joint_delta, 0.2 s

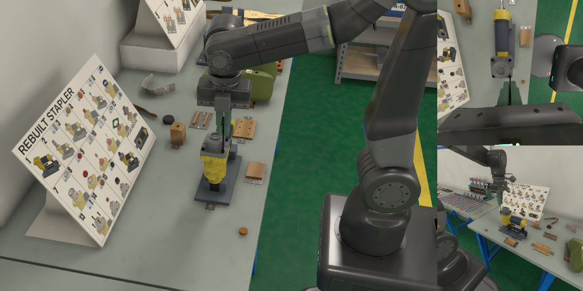R joints -5 11 98 0 71 90, 422 -35 1026, 0 0 -100, -100 -9 0, 3. Torso joints 403. Base. Camera 261 821 1673, 15 -77 -62, -98 -20 1

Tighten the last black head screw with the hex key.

R501501499501500234497
